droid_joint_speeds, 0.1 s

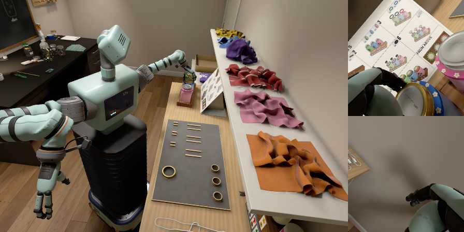R joints 113 117 -85 127 -145 125 -136, 358 -460 322, 0 0 -100, 50 -87 0, 81, tips 13 -10 103, 18 89 104, 3 90 105. L joints -42 46 78 90 114 -98 -1, 80 715 148, 1 0 -100, -93 -36 -1, 66, tips 13 0 104, 18 -79 105, 3 -79 105. Torso joints 254. Base. Camera 758 -533 852, -42 67 -61, 81 58 7

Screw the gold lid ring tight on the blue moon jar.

[0.00, 0.00, 0.00, 0.00, 0.00, 0.00, 0.00, 0.00, 0.000, 0.000, 0.000, 0.000, 0.000, 0.000, 0.000, 0.000, 0.000, 0.01, 0.08, -0.02, -0.19, 0.30, -0.21, -0.40, 0.37, 0.008, -0.046, -0.012, -0.002, 0.034, -0.010, 0.005, 0.014, -0.007, 0.000, 0.000, 0.000, 0.00]
